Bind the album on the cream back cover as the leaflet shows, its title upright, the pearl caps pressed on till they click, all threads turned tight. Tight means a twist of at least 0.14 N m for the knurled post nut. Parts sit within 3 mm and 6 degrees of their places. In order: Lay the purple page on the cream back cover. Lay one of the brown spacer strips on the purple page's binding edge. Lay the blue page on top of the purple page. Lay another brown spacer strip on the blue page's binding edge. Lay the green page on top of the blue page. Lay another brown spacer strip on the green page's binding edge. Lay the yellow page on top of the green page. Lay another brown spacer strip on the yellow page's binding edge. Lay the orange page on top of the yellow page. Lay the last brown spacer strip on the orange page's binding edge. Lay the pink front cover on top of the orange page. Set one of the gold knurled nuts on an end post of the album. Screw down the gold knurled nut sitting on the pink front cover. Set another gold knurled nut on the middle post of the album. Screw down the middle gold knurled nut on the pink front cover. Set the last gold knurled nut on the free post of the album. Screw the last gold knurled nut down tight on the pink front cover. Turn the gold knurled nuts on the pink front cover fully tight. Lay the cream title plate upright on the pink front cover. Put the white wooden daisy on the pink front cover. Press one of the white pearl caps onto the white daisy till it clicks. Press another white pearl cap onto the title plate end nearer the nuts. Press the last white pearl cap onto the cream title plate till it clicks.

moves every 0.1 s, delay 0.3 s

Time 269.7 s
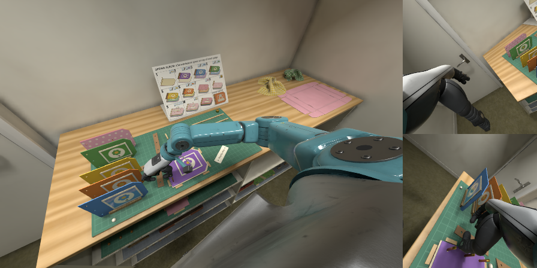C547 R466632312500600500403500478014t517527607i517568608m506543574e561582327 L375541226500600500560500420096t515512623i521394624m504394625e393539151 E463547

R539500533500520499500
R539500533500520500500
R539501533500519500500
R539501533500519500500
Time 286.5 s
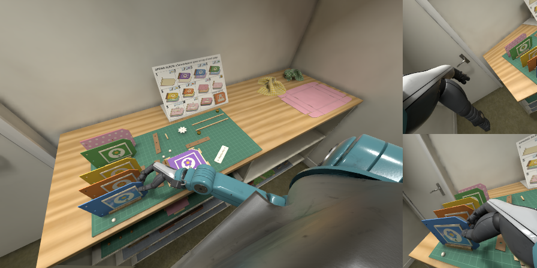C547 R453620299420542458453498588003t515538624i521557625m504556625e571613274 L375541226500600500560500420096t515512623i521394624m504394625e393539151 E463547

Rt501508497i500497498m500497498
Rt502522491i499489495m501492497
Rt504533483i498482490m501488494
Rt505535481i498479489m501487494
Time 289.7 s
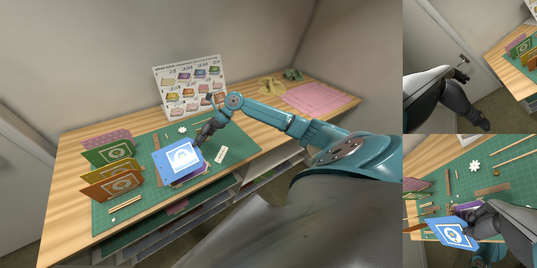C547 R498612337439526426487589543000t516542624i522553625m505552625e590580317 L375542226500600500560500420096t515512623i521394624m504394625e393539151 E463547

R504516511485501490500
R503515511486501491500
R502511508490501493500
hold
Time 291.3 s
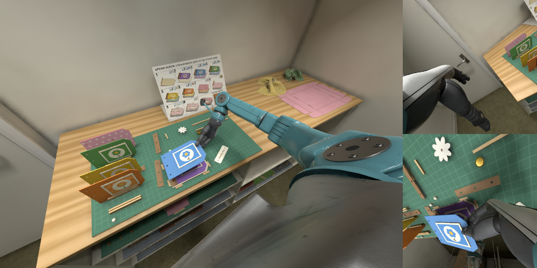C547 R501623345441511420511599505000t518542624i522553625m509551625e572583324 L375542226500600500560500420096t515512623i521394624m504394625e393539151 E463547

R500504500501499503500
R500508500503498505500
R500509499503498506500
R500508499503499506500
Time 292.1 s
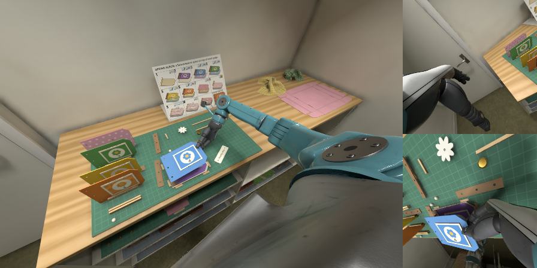C547 R501626344442509419503599510000t517542624i522553625m509552625e572584323 L375542226500600500560500420096t515512623i521394624m504394625e393539150 E463547

hold
R500499500500501500500
R500499500499502500500
R501500500
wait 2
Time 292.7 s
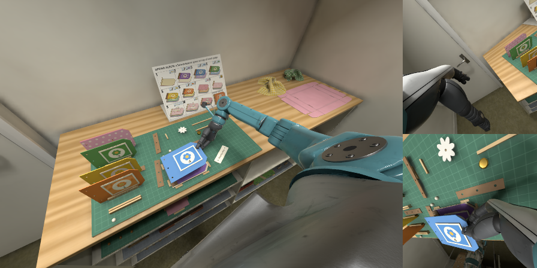C547 R501626345442509419501599511000t517542624i522553625m509552625e572585323 L375542226500600500560500420096t515512623i521394624m504394625e393539151 E463547

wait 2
R500502500
R500505499501500499500
R499507499
R499508500502500499500
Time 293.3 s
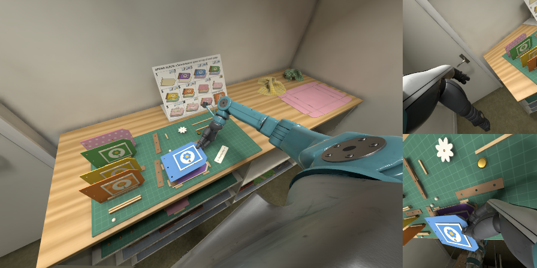C547 R501626345441509420501600510000t517542624i522553625m509552625e573585323 L375542226500600500560500420096t515512623i521394624m504394625e393539151 E463547

R500508500504500497500
R500508500507501494500
R499506499510501492500
R499504499512501490500
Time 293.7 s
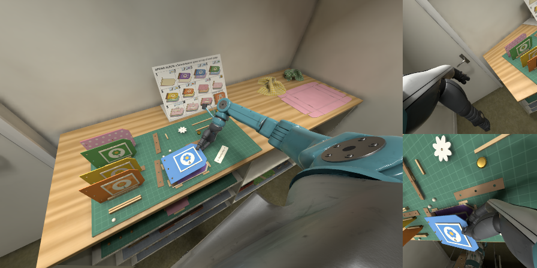C547 R501629344441511420503599511000t517542624i522553625m509552625e572585322 L375542226500600500560500420096t515512623i521394624m504394625e393539151 E463547

R500503499513501490500
R500503499514501490500
R500503499514500491500
R499502500512500493500
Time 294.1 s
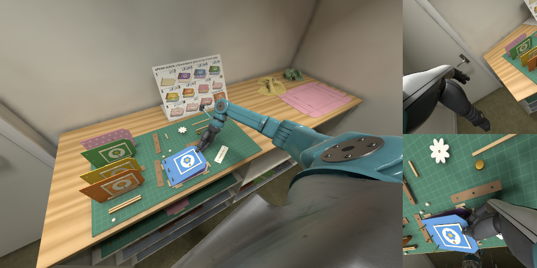C547 R501633344443528423514596525000t517542624i523553625m509552625e575584322 L375542226500600500560500420096t515512623i521394624m504394625e393539151 E463547

R500501500507501496500
hold
hold
hold
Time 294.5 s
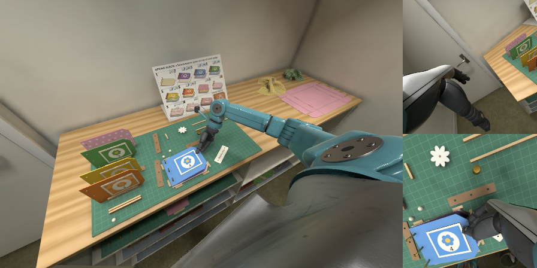C547 R501635344447549431526587542000t517543624i523554625m509553625e578582322 L375542226500600500560500420096t515512623i521394624m504394625e393539151 E463547

Rt502517493i498489496m498493497
R500499500501500499500t500499500i500499500m500499500
Ri500501500m500501500
R501499501t500499500i500501500m501502500
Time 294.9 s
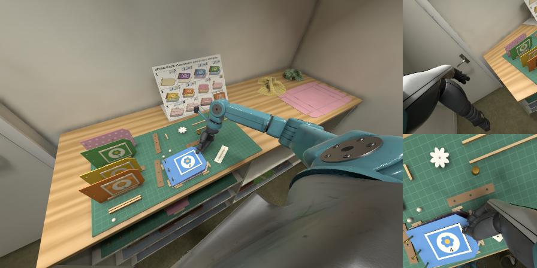C547 R501635344447551432527586543000t517543624i523554625m509554625e579582322 L375542226500600500560500420096t515512623i521394624m504394625e393539151 E463547

R504499504t500499499i500501499m501502499
R507499506t499497499i500502499m500502499
R508500507t499496500
R508499507501498501500t499497500m499500500
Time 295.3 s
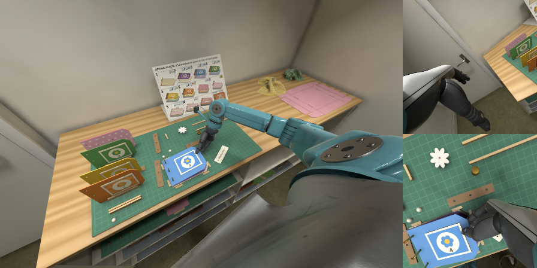C547 R501634344447552432528585544000t517541624i523557626m509556626e579582322 L375542226500600500560500420096t515512623i521394624m504394625e393539151 E463547

R506495506503492503500t499498501i499499500m498499500
R504491505506487504500m498499500
R502489503507485505500i499499500m498500500
R501488502507484506500t499500500m498500500
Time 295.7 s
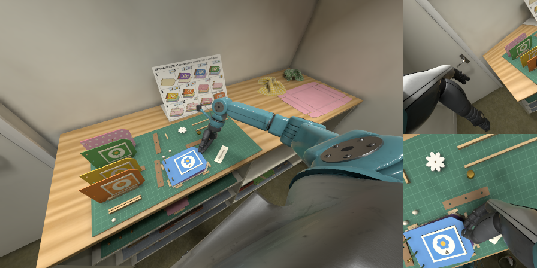C547 R504634347448552432527585545006t517537624i523559625m509558625e580581322 L375542226500600500560500420096t515512623i521394624m504394625e393539150 E463547

R501487502507484506500i499500500m498500500
R500487503507484506500m498500500
R500488502507484506500
R501488502507484506500
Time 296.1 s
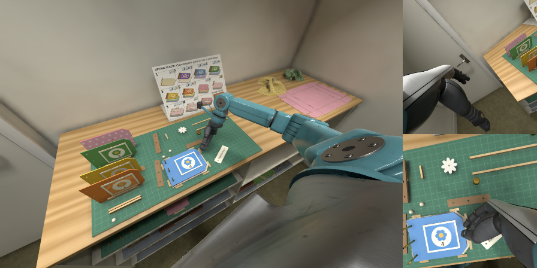C547 R506630348459555427510582557006t516536624i522557625m506557625e581579323 L375542226500600500560500420096t515512623i521394624m504394625e393539151 E463547

R501488502508484506500
R501488502507484506500
R501488502507485505500
R500490501506486505500
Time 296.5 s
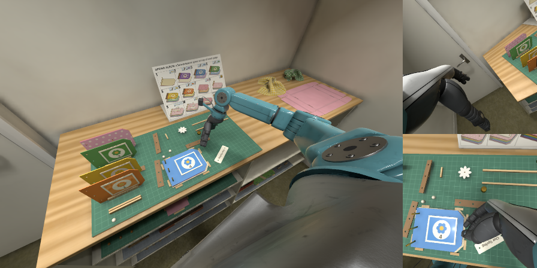C547 R507625349471560425488575565006t515536624i521558625m505557625e582577324 L375542226500600500560500420096t515512623i521394624m504394625e393539151 E463547

R500494500
R500498500501497501500
hold
hold
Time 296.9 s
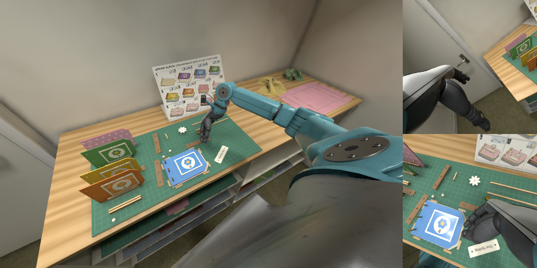C547 R508620350482565427470567568006t515536624i521558625m504557625e582575325 L375542226500600500560500420096t515512623i521394624m504394625e393539151 E463547

hold
Rt500495501i500507502m500497497
Rt499480503i498523503m500488485
Rt500464502i497538501m501484466
Rt500462498i495538496m502491459
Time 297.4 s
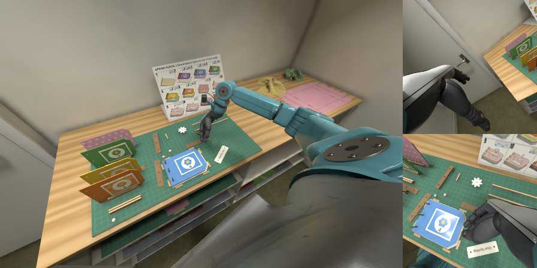C547 R508620350484566427465565567006t515536624i521558625m504557625e582575325 L375542226500600500560500420096t515512623i521394624m504394625e393539151 E463547

Rt501471496i496524495m501500468
Rt500484496m500503484
hold
hold
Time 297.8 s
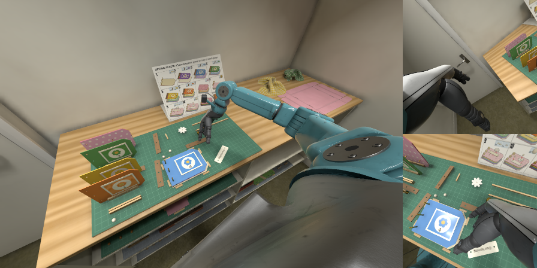C547 R508620350484566427465565567056t515499626i517599626m506541584e582575325 L375542226500600500560500420096t515512623i521394624m504394625e393539151 E463547

hold
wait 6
R499504504506499499500t500511502i499494501
R498508507512498499500t500516501i499488500
R497509508514497498500t500515498i500490500
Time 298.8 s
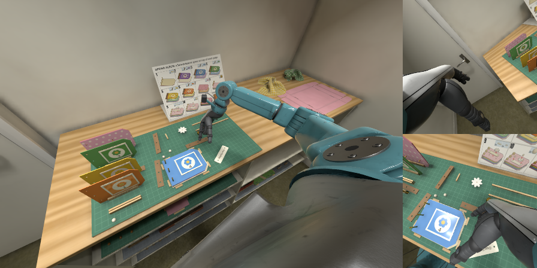C547 R508620350484566427465565567070t515488623i516603625m506544574e582575325 L375542226500600500560500420096t515512623i521394624m504394625e393539151 E463547

R497509508515497498500t500511492i500494497
R497509508515497498500t500511485i500493489
R498510507515497498500t501510485i501489482
R497510507515497498500t501511490i501490485
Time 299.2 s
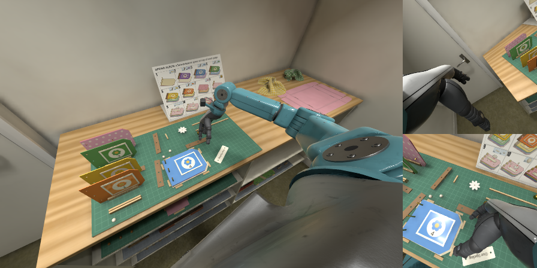C547 R507623353488576436464556574049t515503624i515590626m506544574e583575325 L375542226500600500560500420096t515512623i521394624m504394625e393539151 E463547

R497510508515497498500t501512496i501491493
R497510507515497499500t501507499i501490499
R497510507515497499500i501495500
R498510507515497498500i500496500
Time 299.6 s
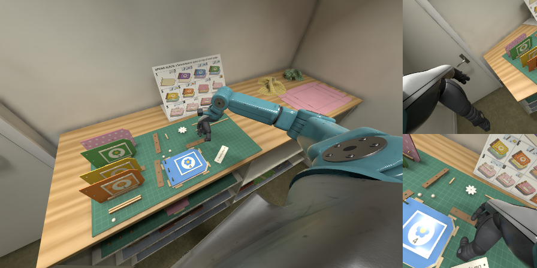C547 R506627357492589454462540583029t516517608i516578609m506544574e584576324 L375542226500600500560500420096t515512623i521394624m504394625e393539151 E463547

R497511507515497498500i500498500
R497511508515497498500t500501500
R497512508515497499500t499500499i500498499
R497511507512498499500t500503498i501495498m500500498e499505498
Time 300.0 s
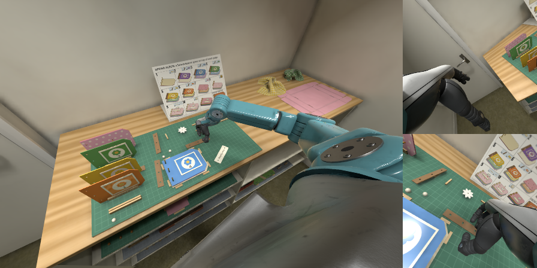C547 R505632361496597475459522588018t517524607i517570608m506544574e584578322 L375542226500600500560500420096t515512623i521394624m504394625e393539151 E463547

R498509506509498499500t500501500i500499500m501500500
R499505505506499499500t500503499i500497499m500500499
Rt500500501i499502501m500500501
R500500500500500500500i500502501
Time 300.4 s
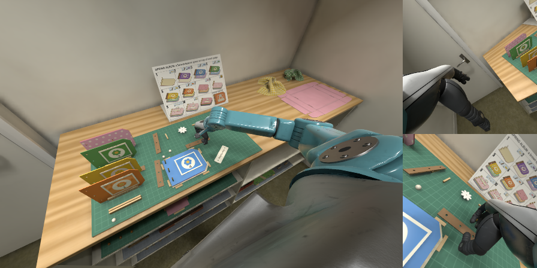C547 R504637365499600495455504589015t517525606i517566607m506544574e584580321 L375541226500600500560500420096t515512623i521394624m504394625e393539151 E463547

hold
Ri500501500
hold
hold
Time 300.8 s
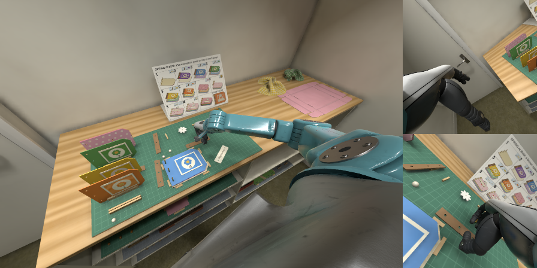C547 R503638366500600500455500589014t517526606i517567608m506543574e584581320 L376541226500600500560500420096t515512623i521394624m504394625e393538151 E463547

R500508499
R500515499
R500515499
R499510500
R500505500
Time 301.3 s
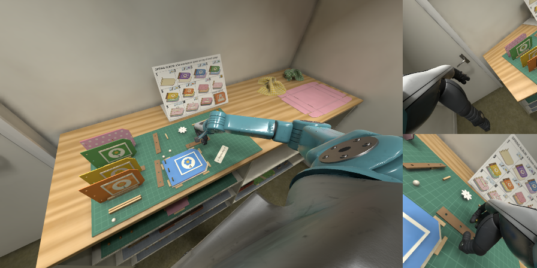C547 R504640366500600499454501589014t517526606i517568608m506543574e584581320 L376541226500600500560500420096t515512623i521394624m504394625e393538151 E463547

R500502500
hold
hold
hold
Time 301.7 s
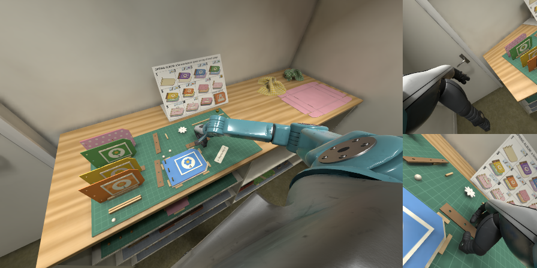C547 R503643366500600500454500589014t517526606i517567607m506543574e583583319 L376541226500600500560500420096t515512623i521394624m504394625e393539151 E463547

Rt501505500i500496501
hold
Ri501495500
Rt500502500i501495500
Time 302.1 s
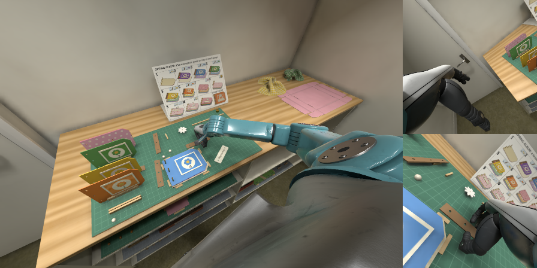C547 R503643366500600500455500589014t517526606i517567607m506543574e583583319 L376541226500600500560500420096t515512623i521394624m504394625e393539151 E463547

Rt500499499i501498499
Rt500503498i501495498m500500498
Rt500507496i501492496m500500497
Ri501492496m500500497
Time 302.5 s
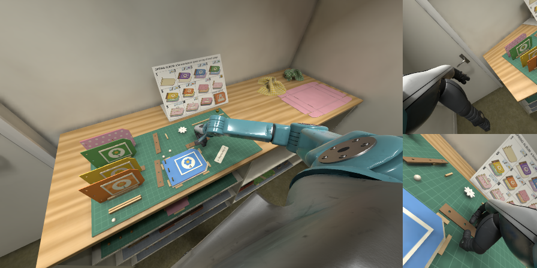C547 R503643366500600500455500589009t518530607i518565608m506543574e583583319 L376541226500600500560500420096t515512623i521394624m504394625e393539151 E463547

R501499499t501509496i501490496m500500497
R501494500m500500497
R500488500m500500497
R499484500m500500497
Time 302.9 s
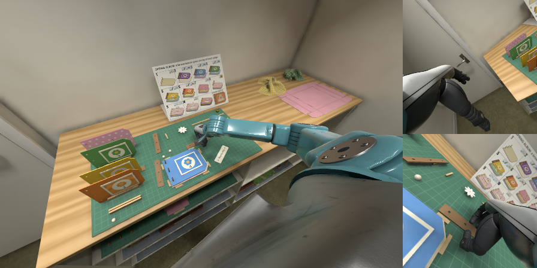C547 R503643366500600500455500589009t517529606i518564608m506544571e583583319 L376541226500600500560500420096t515512623i521394624m504394625e393539151 E463547

R497480497500498500500
R493474492500493500500m500500497
R486476484499484500500
R479486475499473500500
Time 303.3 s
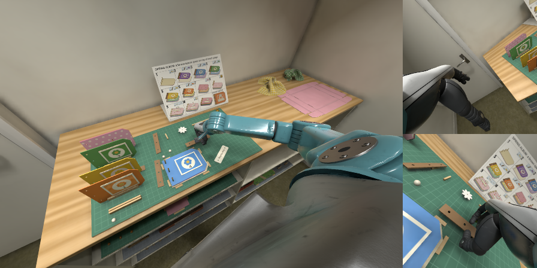C547 R503638366500600500454500589009t518529606i518564608m506544567e584582320 L376541226500600500560500420096t515512623i521394624m504394625e393538151 E463547

R475496470499466500500m500501498
R474499469499463501500
R473500469499463501500
R473500469499463501500
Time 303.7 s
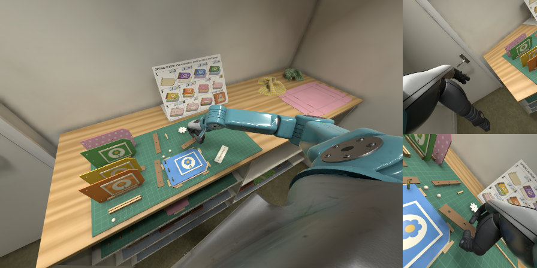C547 R496630357500600499430501572009t518529607i518564608m506544565e584578322 L376541226500600500560500420096t515512623i521394624m504394625e393538151 E463547

R473500470498463500500
R474500470498463500500
R474500469499462501500
R474500469499462501500
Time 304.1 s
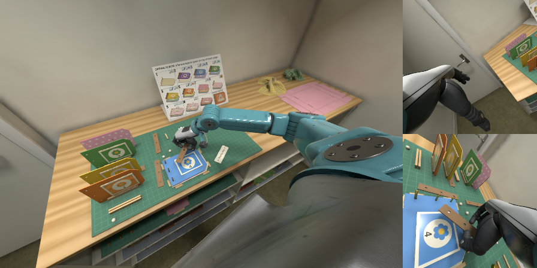C547 R485630344500600498403501525010t518529607i518564608m506545563e580577325 L376541226500600500560500420096t515512623i521394624m504394625e393538151 E463547

R476501472499467500500
R479503475499475500500
R486503483500484500500
R494502492500493500500
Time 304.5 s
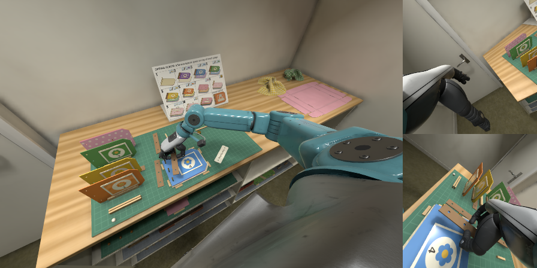C547 R474630331501600497404500471010t518529607i518564608m506545563e567579328 L376541226500600500560500420096t515512623i521394624m504394625e393538151 E463547

hold
R500500500
hold
hold
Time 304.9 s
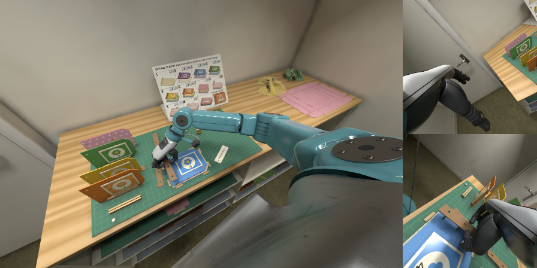C547 R469631325502600497412500452010t518529607i518564608m506545563e558581328 L376541226500600500560500420096t515512623i521394624m504394625e393538151 E463547

R499503500499501500500
R499506500
R499507500
R500507500
R500510500
R500513500
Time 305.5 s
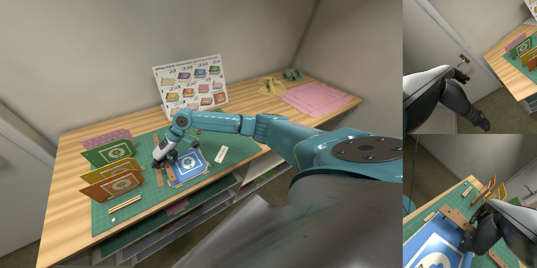C547 R469632325502600496412500453010t518529607i518564608m506545563e558581328 L376541226500600500560500420096t515512623i521394624m504394625e393538151 E463547

R500514500
R500513500e499501499
R500508500
hold
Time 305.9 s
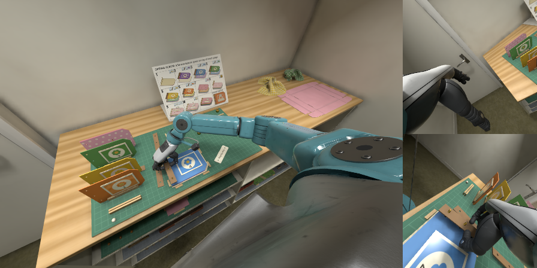C547 R469637325502600495412500453010t518529607i518564608m506545563e557583327 L376541226500600500560500420096t515512623i521394624m504394625e393538151 E463547

hold
Rt500507497i502493497
Rt500502499i501497499
Rt500499500i500501500
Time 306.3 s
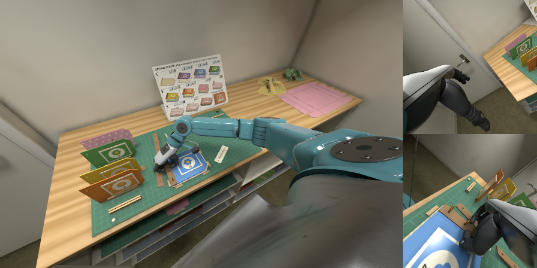C547 R469640325502600496412500453010t518529607i518564608m506545563e557583327 L375541226500600500560500420096t515512623i521394624m504394625e393539151 E463547

Rt500498500
Rt500497500i499503500
Rt499499500m500499504
Rm500499507
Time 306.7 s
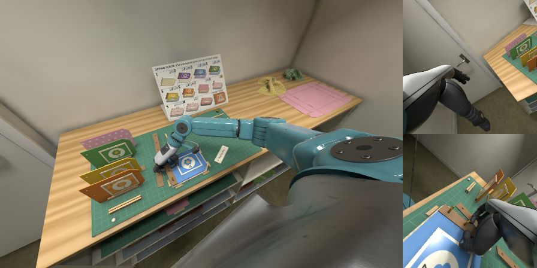C547 R469640325502600496412500453011t518529607i518564608m506545563e557583327 L375541226500600500560500420096t515512623i521394624m504394625e393539151 E463547

R500498500m500499507
R500493500m500500506
R500485500m500500504
R500477500
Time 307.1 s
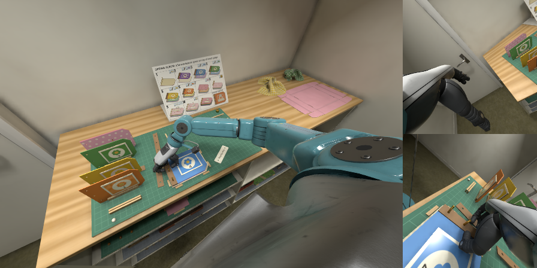C547 R469640325502600496412500453013t517527607i517567608m506543568e557583327 L375541226500600500560500420096t515512623i521394624m504394625e393539151 E463547

R500474500
R500476500499500500500m500500501
R500485500
R500495500
